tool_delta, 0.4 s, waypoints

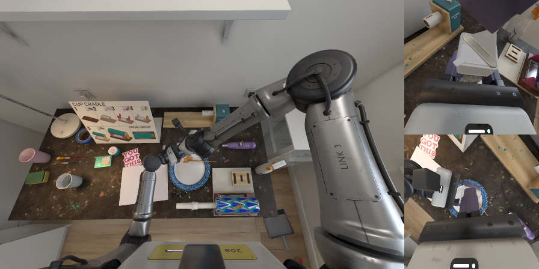R -83 577 192, -48 82 33, 56 -1 83, 0. L -86 666 185, 81 33 48, 51 0 -86, 45. Base. Head 0 69. Camera 865, 0 93 36, 100 0 0

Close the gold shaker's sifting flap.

R486502507501500499500 L500500500500500499490 B500500500 E497500
